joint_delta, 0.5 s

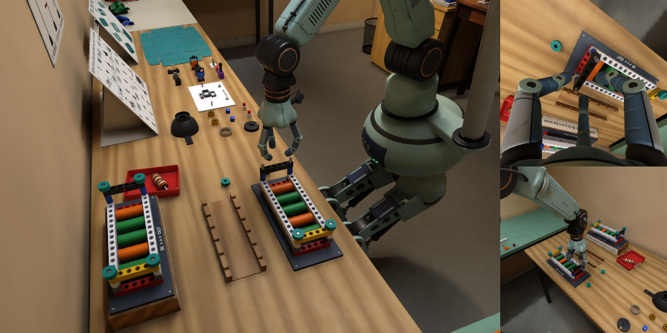R joints -17 14 109 -2 45 -75, 413 138 130, 0 4 -100, -6 100 4, 43, tips 0 -30 146, 25 15 146, -25 15 147. Torso joints 151. Base. Camera 647 838 683, -17 -75 -64, -97 25 -3

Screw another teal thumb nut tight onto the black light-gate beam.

R577554535492414423501t500500500i500500500m500500500 B500500500
